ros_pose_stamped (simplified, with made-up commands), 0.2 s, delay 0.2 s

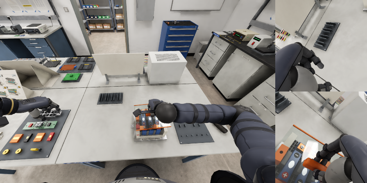R 410 -97 178, 3 0 -100, 100 0 3, 11, tips 14 33 124, 24 58 126, 6 59 125, -10 43 56, -22 41 51. L 389 401 242, 0 0 -100, -82 57 0, 19, tips 15 -23 125, 16 -70 125, 6 -43 74, -10 -40 66, -21 -39 59. Base. Camera 129 -3 674, 67 -4 -74, -5 -100 0
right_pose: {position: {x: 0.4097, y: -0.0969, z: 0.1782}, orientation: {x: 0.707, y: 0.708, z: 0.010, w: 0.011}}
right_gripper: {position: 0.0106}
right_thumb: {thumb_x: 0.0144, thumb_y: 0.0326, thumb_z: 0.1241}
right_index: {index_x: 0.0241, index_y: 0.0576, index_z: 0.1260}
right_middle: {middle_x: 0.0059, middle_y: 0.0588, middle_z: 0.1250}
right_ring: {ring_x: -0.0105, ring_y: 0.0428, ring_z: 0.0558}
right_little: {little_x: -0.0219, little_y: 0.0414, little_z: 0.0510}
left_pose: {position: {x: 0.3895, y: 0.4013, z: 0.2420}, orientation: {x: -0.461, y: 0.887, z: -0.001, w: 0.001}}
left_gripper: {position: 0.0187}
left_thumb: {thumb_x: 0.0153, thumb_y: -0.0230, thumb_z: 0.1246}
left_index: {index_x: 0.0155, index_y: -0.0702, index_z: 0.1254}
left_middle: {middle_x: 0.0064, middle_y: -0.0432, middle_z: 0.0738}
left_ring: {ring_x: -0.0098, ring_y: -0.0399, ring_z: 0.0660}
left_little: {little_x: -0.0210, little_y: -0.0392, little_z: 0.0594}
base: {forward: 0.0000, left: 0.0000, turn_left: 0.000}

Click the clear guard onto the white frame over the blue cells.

right_pose: {position: {x: 0.4101, y: -0.0977, z: 0.1763}, orientation: {x: 0.709, y: 0.705, z: 0.013, w: 0.010}}
right_gripper: {position: 0.0000}
right_thumb: {thumb_x: 0.0182, thumb_y: 0.0535, thumb_z: 0.1164}
right_index: {index_x: 0.0217, index_y: 0.0455, index_z: 0.1215}
right_middle: {middle_x: 0.0053, middle_y: 0.0506, middle_z: 0.1207}
right_ring: {ring_x: -0.0107, ring_y: 0.0432, ring_z: 0.0556}
right_little: {little_x: -0.0215, little_y: 0.0414, little_z: 0.0509}
left_pose: {position: {x: 0.3893, y: 0.4003, z: 0.2426}, orientation: {x: -0.461, y: 0.887, z: -0.001, w: 0.001}}
left_gripper: {position: 0.0186}
left_thumb: {thumb_x: 0.0157, thumb_y: -0.0233, thumb_z: 0.1246}
left_index: {index_x: 0.0154, index_y: -0.0699, index_z: 0.1254}
left_middle: {middle_x: 0.0064, middle_y: -0.0437, middle_z: 0.0739}
left_ring: {ring_x: -0.0099, ring_y: -0.0398, ring_z: 0.0660}
left_little: {little_x: -0.0207, little_y: -0.0392, little_z: 0.0594}
base: {forward: 0.0001, left: 0.0000, turn_left: 0.000}
